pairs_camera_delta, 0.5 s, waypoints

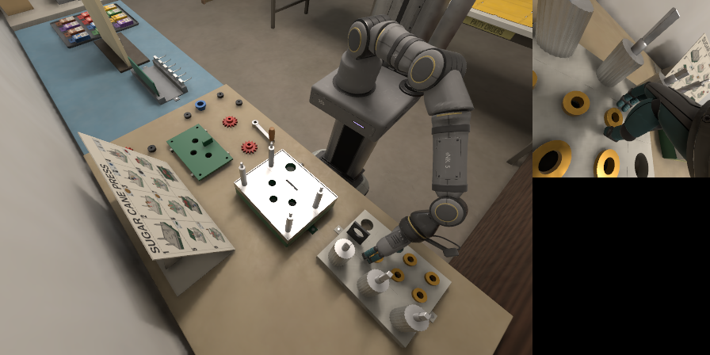R 307 215 672, 1 55 84, -95 28 -17, 41, tips 13 12 104, 18 66 105, 4 66 105. Base. Camera 718, -1 -55 -83

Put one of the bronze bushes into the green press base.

position x=+1 y=+4 z=+4 rotation rx=-0.1 ry=-0.2 rz=-0.5 grip=-25 thumb thumb_x=+0 thumb_y=+7 thumb_z=+0 index index_x=+0 index_y=-9 index_z=+0 middle middle_x=+0 middle_y=-8 middle_z=+0 | base forward=+0 left=+0 turn_left=+0.0
